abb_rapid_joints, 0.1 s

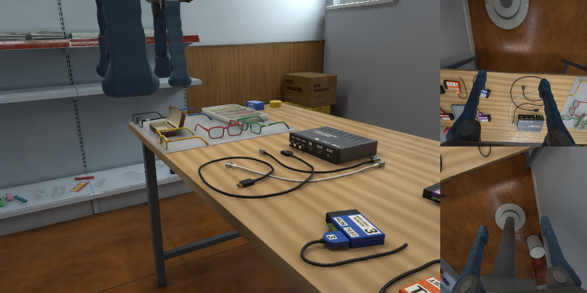R joints 103 18 -81 106 -117 122 -150, 416 0 311, 0 0 -100, 31 -95 0, 124. L joints -29 127 33 120 -88 87 -142, 422 311 276, 0 0 -100, -31 95 0, 124. Camera 486 -294 334, 3 95 -30, 100 -4 -3
T_ROB_R: MoveAbsJ [103.1,18.4,-81.1,106.4,-116.5,122.3,-149.9], vmax, fine, tool0;
T_ROB_R: g_MoveTo 124.0;
T_ROB_L: MoveAbsJ [-29.3,127.1,33.1,120.2,-88.0,86.9,-141.7], vmax, fine, tool0;
T_ROB_L: g_MoveTo 124.0;

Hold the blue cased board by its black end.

T_ROB_L: MoveAbsJ [-29.2,127.0,33.0,120.0,-88.0,87.1,-141.7], vmax, fine, tool0;
